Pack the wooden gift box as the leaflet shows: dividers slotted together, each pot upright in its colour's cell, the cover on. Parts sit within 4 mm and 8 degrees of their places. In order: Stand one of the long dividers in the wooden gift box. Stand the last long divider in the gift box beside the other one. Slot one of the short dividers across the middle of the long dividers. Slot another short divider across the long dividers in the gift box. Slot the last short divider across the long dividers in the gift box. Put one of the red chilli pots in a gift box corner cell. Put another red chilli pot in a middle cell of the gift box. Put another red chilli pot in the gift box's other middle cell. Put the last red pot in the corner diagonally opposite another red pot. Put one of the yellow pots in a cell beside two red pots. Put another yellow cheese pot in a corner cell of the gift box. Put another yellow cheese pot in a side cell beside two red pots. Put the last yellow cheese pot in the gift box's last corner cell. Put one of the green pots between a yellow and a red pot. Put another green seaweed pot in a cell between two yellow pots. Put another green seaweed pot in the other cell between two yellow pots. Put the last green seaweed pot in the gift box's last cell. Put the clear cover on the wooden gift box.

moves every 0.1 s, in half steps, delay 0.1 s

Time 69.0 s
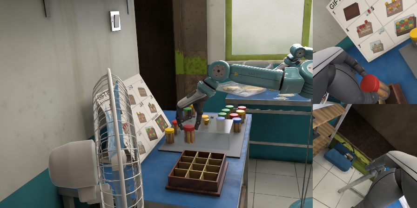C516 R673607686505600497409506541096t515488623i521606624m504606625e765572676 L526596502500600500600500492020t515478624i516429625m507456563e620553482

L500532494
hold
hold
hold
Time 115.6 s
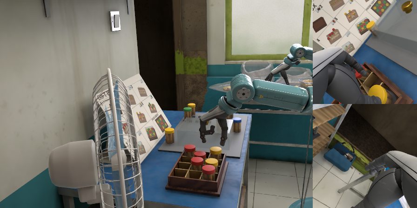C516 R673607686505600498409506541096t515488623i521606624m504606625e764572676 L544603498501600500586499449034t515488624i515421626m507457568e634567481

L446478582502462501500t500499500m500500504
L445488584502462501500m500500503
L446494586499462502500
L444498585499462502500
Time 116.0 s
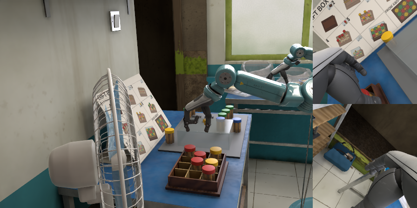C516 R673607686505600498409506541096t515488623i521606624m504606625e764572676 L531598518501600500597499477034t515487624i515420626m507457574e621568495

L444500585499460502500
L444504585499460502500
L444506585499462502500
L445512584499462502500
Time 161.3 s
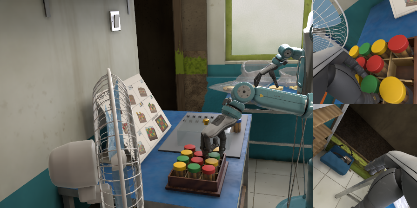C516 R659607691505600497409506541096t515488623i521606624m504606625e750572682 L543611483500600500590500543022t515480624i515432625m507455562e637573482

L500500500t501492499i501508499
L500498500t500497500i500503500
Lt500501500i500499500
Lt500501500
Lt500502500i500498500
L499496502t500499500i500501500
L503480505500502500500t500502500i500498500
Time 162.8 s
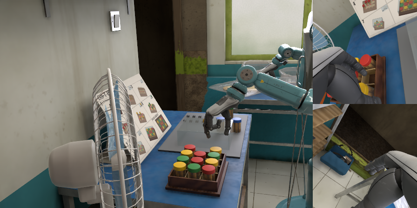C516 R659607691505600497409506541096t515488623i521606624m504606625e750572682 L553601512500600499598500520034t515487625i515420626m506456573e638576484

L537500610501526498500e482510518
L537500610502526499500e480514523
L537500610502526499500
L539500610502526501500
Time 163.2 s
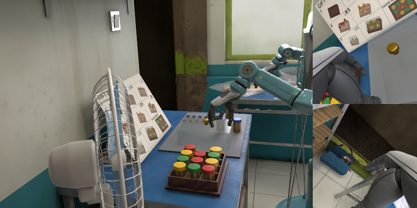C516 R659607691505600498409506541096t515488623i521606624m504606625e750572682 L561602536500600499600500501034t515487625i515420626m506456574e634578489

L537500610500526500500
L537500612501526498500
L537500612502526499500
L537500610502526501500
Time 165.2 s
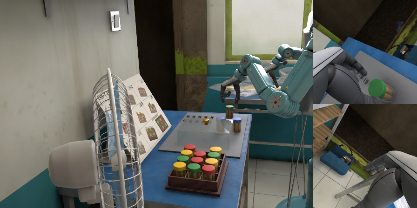C516 R659607691505600497409506541096t515488623i521606624m504606625e750572682 L587605617500600500580500440034t515487625i515420626m506456574e621589538

L500536500t500495500i500505500
L500530500t500495500i500506500
L500518500t500496500i500506500
Lt500496500i500506500
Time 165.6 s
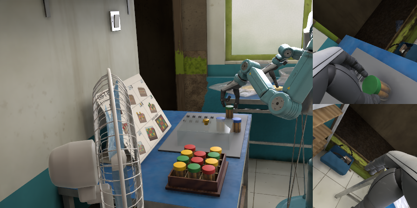C516 R659607691505600497409506541096t515488623i521606624m504606625e750572682 L587611617500600500580500440025t515482625i515426626m506456574e622590536

L500502500t500496500i500507500
L500498500t500498499i500503499
L501480498t500494499i500507498m500500499
L501458498t501490498i501510497m500500497
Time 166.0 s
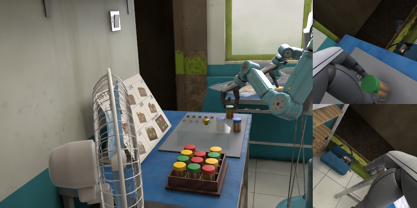C516 R659607691505600497409506541096t515488623i521606624m504606625e750572682 L587610616500600500580500440022t515480624i515430626m506456574e622590536

L496434493t501488498i501511498
L491418483500502500500m500500497
L483412461501506498500m500500497
L475420440501508498500m500500497
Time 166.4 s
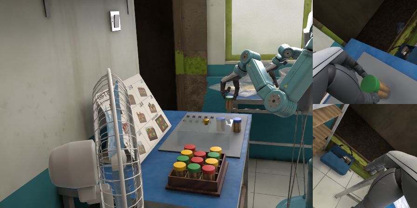C516 R659607691505600497409506541096t515488623i521606624m504606625e750572682 L586594612500600501579500439021t515479624i515431626m506456570e616586537

L466438420498510499500m500500497
L459454408498510499500
L455472400498512499500m500500497
L455484400500512500500
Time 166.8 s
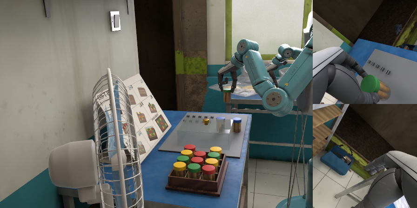C516 R659607691505600497409506541096t515488623i521606624m504606625e750572682 L578584594500600500574500433021t515479624i515431626m506456567e611582524

L456492399500512500500
L454498398500512500500m500500497
L454502398498512499500
L454500398498510499500
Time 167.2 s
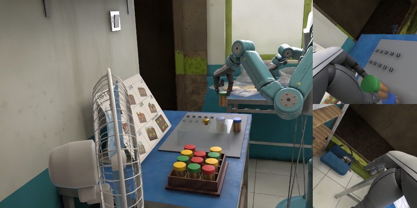C516 R659607691505600497409506541096t515488623i521606624m504606625e750572682 L568583572500600500568500426021t515479624i515431626m506456563e614578505

L454500398498510499500
L454500398500512500500
L454500398500512500500
L456500397498512501500
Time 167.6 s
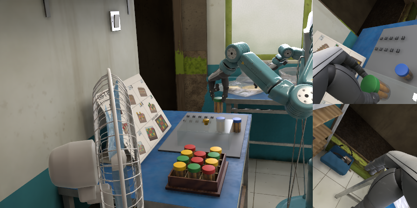C516 R659607691505600497409506541096t515488623i521606624m504606625e750572682 L559583550500600501561500421021t515479624i515431626m506456563e619572491

L456502397498512501500e510478467
L454502398500512500500
L454502398500512500500
L454502398498512499500
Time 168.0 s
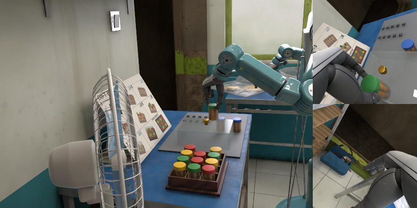C516 R659607691505600497409506541096t515488623i521606624m504606625e750572682 L550583528500600501554501416021t515479624i515431626m506456563e620566485

L456506399498512499500
L456510399498510499500
L458522404498510501500
L462532413498510501500
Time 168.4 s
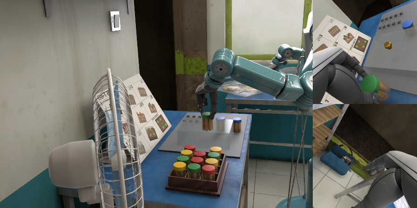C516 R659607691505600497409506541096t515488623i521606624m504606625e750572682 L541586507500600501546501411021t515479624i515431626m506456563e616559482

L473538437498508501500
L483538466
L493526488
L497510497
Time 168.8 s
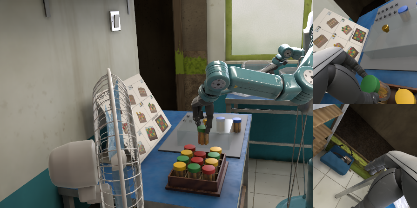C516 R659607691505600497409506541096t515488623i521606624m504606625e750572682 L537593498500600500543500410021t515479624i515431626m506456563e613557483

hold
hold
Lt500489498i502511497m500499500
L500510500
L499530502502502501500
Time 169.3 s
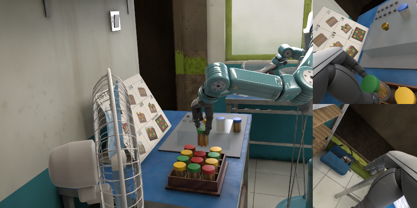C516 R659607691505600497409506541096t515488623i521606624m504606625e750572682 L537593498500600500543500410021t515479624i515431626m506456563e613557483

L499544504
L498548501502500501500
L500548500
L500548500
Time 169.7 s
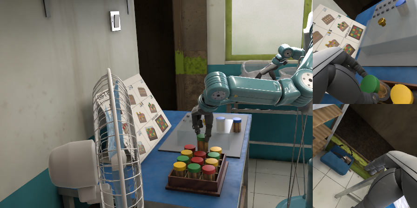C516 R659607691505600497409506541096t515488623i521606624m504606625e750572682 L536602498500600501543501410021t515479624i516431625m506455563e613560486

L500542500
L500532500
L500520500
L500508500
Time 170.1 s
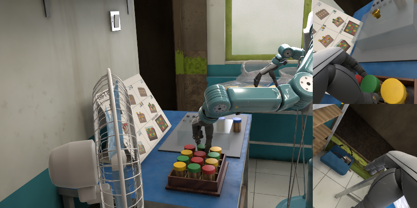C516 R659607691505600497409506541096t515488623i521606624m504606625e750572682 L536610498499600501543501410021t515479624i516431625m506455563e613563488

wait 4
L500502500
hold
hold
Lt500495499i500505499
L501500498t500501500i500501500
Li500499500
Lt500501500i500498500
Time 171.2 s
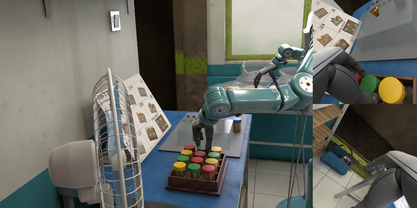C516 R659607691505600497409506541096t515488623i521606624m504606625e750572682 L536611498499600501543501410023t514481624i515430625m506455563e613563487

Lt500502500i500498500
L500498500t500503500i500498500
L500480500t500505500i500494500m500501504
L500460500t501502500m500501506
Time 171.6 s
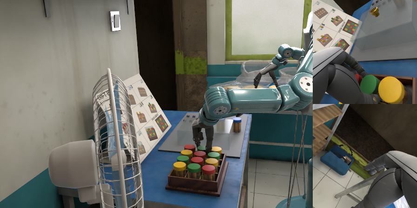C516 R659607691505600497409506541096t515488623i521606624m504606625e750572682 L536609498499600501543501410028t514484624i515426625m506455563e613562487

L500448500m500500506
L500450500m500500506
L499468502m500500505
Lm500501504
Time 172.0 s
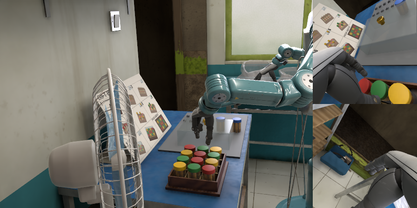C516 R659607691505600497409506541096t515488623i521606624m504606625e750572682 L536600498499600501543501410030t515484624i515422625m506456571e613559485

hold
Lm500500502
Lm500500501
Lt500501500i500498500m500500501
Lt500506501i501491501m499499511
Lt500516501i504484501m498486534
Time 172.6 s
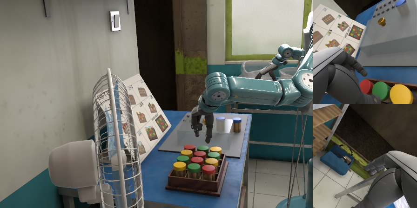C516 R659607691505600497409506541096t515488623i521606624m504606625e750572682 L536600498499600501543501410033t515486625i515419626m506457577e613559485

Lt500523499i507477499m499463547
Lt500521498i506484499m501443538
Lt500514498i505489498m502455518
Li503495499m502473502
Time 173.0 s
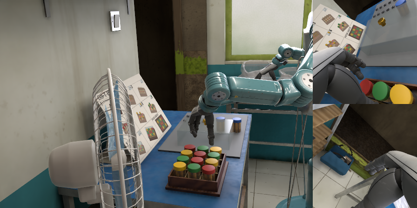C516 R659607691505600497409506541096t515488623i521606624m504606625e750572682 L536600498499600501543501410094t515510624i522397625m506406626e613559485

Lm501487499
hold
Lm500496500
hold
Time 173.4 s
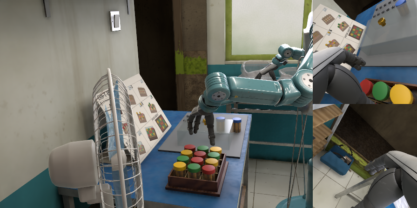C516 R659607691505600497409506541096t515488623i521606624m504606625e750572682 L536600498499600501543501410096t515512623i524394624m507394625e613559485

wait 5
L502484507t500491501i500507501m500505500
L506472523501498498500t500485501i500513501m500510500
L513474554500494500500t500484501i500514501m500512500
L520486586500488500500t500487500i500512500m500512500
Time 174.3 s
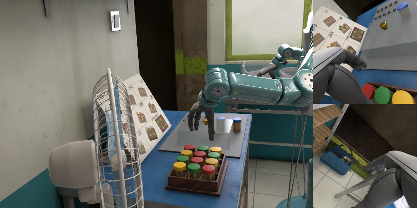C516 R659607691505600497409506541096t515488623i521606624m504606625e750572682 L538596504500600501545501410079t515499624i524406626m507403625e614561484

L525494604500486500500t500487500i500511500m500512500
L527498611500486500500t500486500i500511500m500512500
L527500611500488500500t500487500i500511500m500512500
L527500611502488499500t500495500i500511500m500512500e505534533
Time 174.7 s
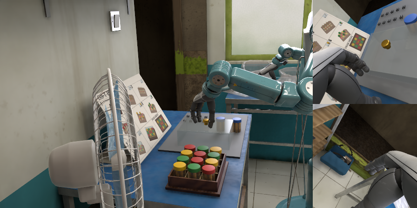C516 R659607691505600497409506541096t515488623i521606624m504606625e750572682 L542595523500600500552500415053t515485624i524418626m507415625e618566486

L525504608502486499500t500498500i500505500m500510500e501534538
L525508604500486500500t500498500i500504500m500505500e497532539
L519512581500490500500m500503500
L512514556502494501500t500499500i500502500m500501500
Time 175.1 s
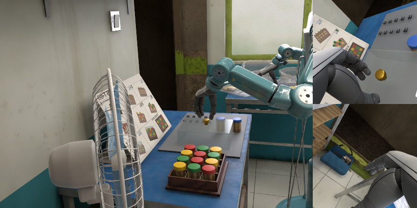C516 R659607691505600497409506541096t515488623i521606624m504606625e750572682 L547596546500600500560500420039t515481624i524426626m506426625e618573493

L506510527t500496499i499504499m500504499
Lt500499500i500501500m500501500
L502502501
Li500498500
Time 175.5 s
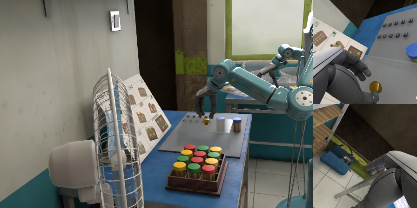C516 R659607691505600497409506541096t515488623i521606624m504606625e750572682 L548598551500600500562500421035t515479624i524428626m506428625e618576496

L500500500i500499500
L498508499
L498524499
L500536500
L500536500
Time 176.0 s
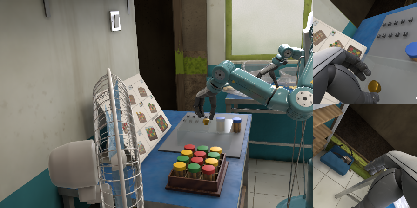C516 R659607691505600497409506541096t515488623i521606624m504606625e750572682 L548601551500600500562500421036t515479624i524428625m507428625e620577497

L500526500498498499500
hold
L500502500500500500500
hold
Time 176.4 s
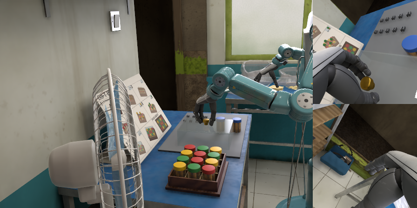C516 R659607691505600497409506541096t515488623i521606624m504606625e750572682 L548606551500600500562500422036t515479624i524428625m507428625e620578497

Lt500495500i500505500m500505500
hold
Lt500495500i500505500m500505500
Lt500496500i500505500m500505500
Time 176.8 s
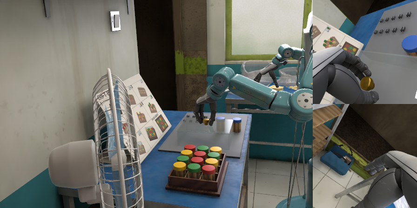C516 R659607691505600497409506541096t515488623i521606624m504606625e750572682 L548606551500600500562500422028t515475624i524432625m506432625e621578497

Lt500496500i500505500m500505500
Lt500496500i500505500m500505500
Lt500496500i500505500m500501500
Lt500501500
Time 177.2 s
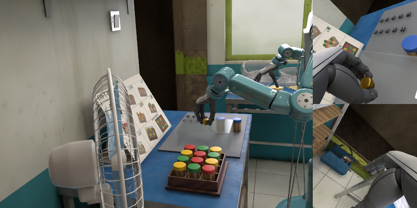C516 R659607691505600497409506541096t515488623i521606624m504606625e750572682 L548606551500600500562500422019t515471625i524437626m507437626e621578497

Lt500497499i500502499m500503499
Lt500493498i499503498m500505498
Li499502499
Lt500492498i499503499
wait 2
L500488500
L500468500
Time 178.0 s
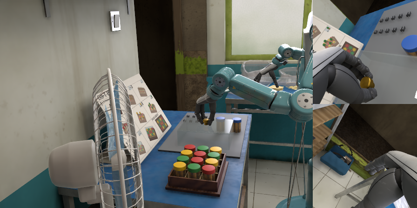C516 R659607691505600497409506541096t515488623i521606624m504606625e750572682 L548606551500600500562500422017t515470624i524438625m507438625e621578497

L499442498500498500500t501492498i500504499m499504498
L497422491500494500500m499505498
L492418477500484500500t501490498i499505499
L488426457500472500500
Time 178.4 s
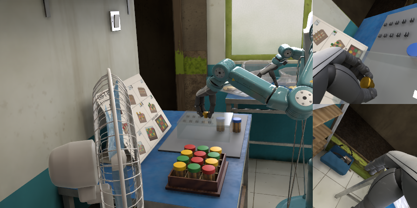C516 R659607691505600497409506541096t515488623i521606624m504606625e750572682 L548593549500600500565500424017t515470624i524438625m506438625e616573495

L486444443500462500500
L485464439500460500500e507492485
L485480439500460500500
L485490439500460500500
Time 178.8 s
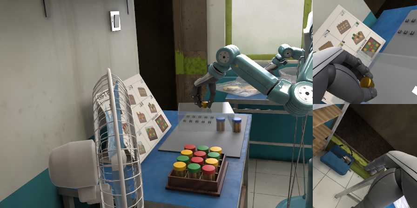C516 R659607691505600497409506541096t515488623i521606624m504606625e750572682 L545583538500600500583500444017t516470624i524438625m506438625e617571491

L483496438500460500500
L483498438500460500500
L485498439500460500500
L485498439498462499500
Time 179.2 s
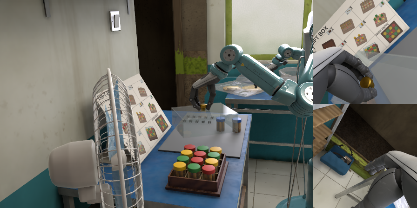C516 R659607691505600497409506541096t515488623i521606624m504606625e750572682 L542582524500600501595500470017t515470624i524438625m506438625e620571489

L485498441498462499500
L485498441499460502500
L485498439499460502500
L485498439500460500500
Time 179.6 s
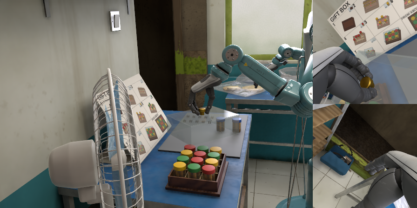C516 R659607691505600497409506541096t515488623i521606624m504606625e750572682 L538583512500600501600500499017t516470624i524438625m506438625e621570488

L483498438498460499500
L483498440498460499500
L485498441499460502500
L485498439499460502500
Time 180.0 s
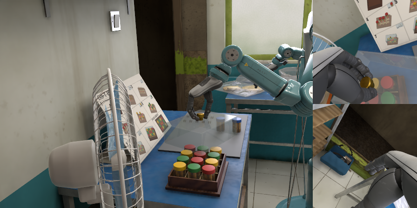C516 R659607691505600497409506541096t515488623i521606624m504606625e750572682 L535583499500600501596499528017t516470624i524438625m506438625e620569488

L485500439498462499500
L485502441498462499500
L486508450500466500500
L491512462500474500500t500490497
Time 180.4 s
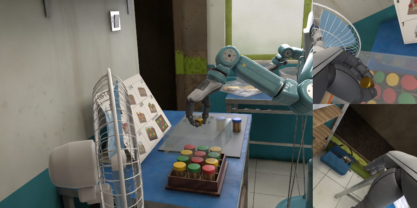C516 R659607691505600497409506541096t515488623i521606624m504606625e750572682 L532583486500600501584499554017t516470624i524438625m506438625e617567488

L494510477499484502500
L499504491
L501500498
hold
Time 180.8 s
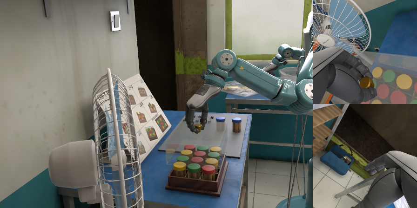C516 R659607691505600497409506541096t515488623i521606624m504606625e750572682 L531586481500600501578500562016t515469624i524438625m506438625e617568489

hold
L498510506498502499500
L495520509497502497500
L495526509497502497500
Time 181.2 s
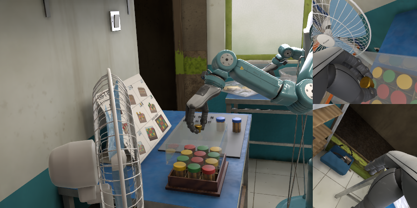C516 R659607691505600497409506541096t515488623i521606624m504606625e750572682 L531587482500600500579500561016t515469624i524438625m506438625e617568489

L498524508498502499500
L501524504
L499522502
L499518502
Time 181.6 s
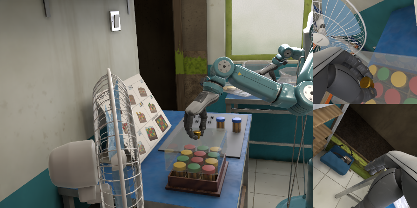C516 R659607691505600497409506541096t515488623i521606624m504606625e750572682 L530593483501600499580500561016t515469624i524438625m506438625e618570490

L500514500
L504510495
L505506491
L504508493502500501500
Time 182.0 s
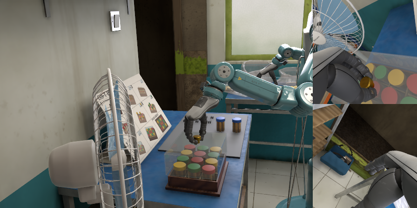C516 R659607691505600497409506541096t515488623i521606624m504606625e750572682 L530596483501600499580500561016t515469624i524438625m506438625e619571491

L504512495503500503500
L504516495505500504500
L504520495507500504500
L501522496
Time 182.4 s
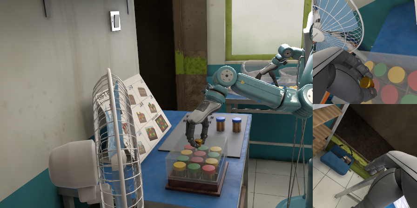C516 R659607691505600497409506541096t515488623i521606624m504606625e750572682 L531599481499600502580500561016t515469624i524438625m506438625e621573491

L500524500
L499520504
L501518504
hold
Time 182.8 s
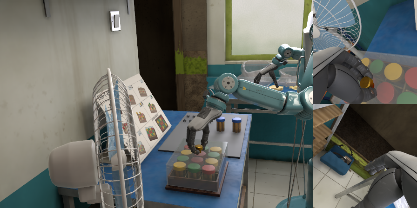C516 R659607691505600497409506541096t515488623i521606624m504606625e750572682 L531604482498600503580500561016t515469624i524438625m506438625e623575492

L500502500
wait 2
Lt500495499i500503499m500502500
Lt499500500i500501500m500501500
Lt500501500i500499500m500499500
Lt500502500i500498500m500498500
Lt500502500i500497500m500497500
L500498500t500503500i500497500m500497500
L500484500t500508500i500491500m500492500
